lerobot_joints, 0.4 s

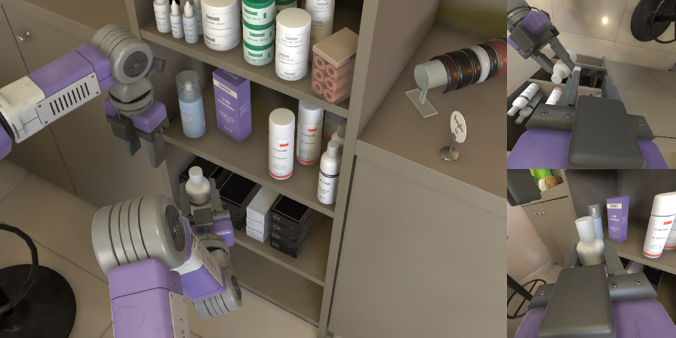R joints -33 74 -36 112 -5 -86 16, 597 -12 120, 92 40 0, 40 -92 0, 44. L joints 4 60 46 54 -56 90 -165, 585 72 221, 0 0 -100, 32 95 0, 44. Torso joints 13. Camera -69 -290 1039, 62 16 -77, 22 -97 -2
{"right_j1.pos": -33.1, "right_j2.pos": 73.6, "right_j3.pos": -36.0, "right_j4.pos": 111.8, "right_j5.pos": -5.2, "right_j6.pos": -85.9, "right_j7.pos": 15.8, "right_grip.pos": 47, "left_j1.pos": 3.7, "left_j2.pos": 59.9, "left_j3.pos": 45.8, "left_j4.pos": 53.9, "left_j5.pos": -55.8, "left_j6.pos": 90.0, "left_j7.pos": -164.7, "left_grip.pos": 47, "t1.pos": 12.8}

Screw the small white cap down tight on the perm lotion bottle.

{"right_j1.pos": -31.2, "right_j2.pos": 73.6, "right_j3.pos": -34.3, "right_j4.pos": 107.4, "right_j5.pos": 11.2, "right_j6.pos": -78.5, "right_j7.pos": 11.7, "right_grip.pos": 40, "left_j1.pos": 5.7, "left_j2.pos": 58.8, "left_j3.pos": 45.7, "left_j4.pos": 53.0, "left_j5.pos": -55.4, "left_j6.pos": 90.8, "left_j7.pos": -167.7, "left_grip.pos": 47, "t1.pos": 13.6}
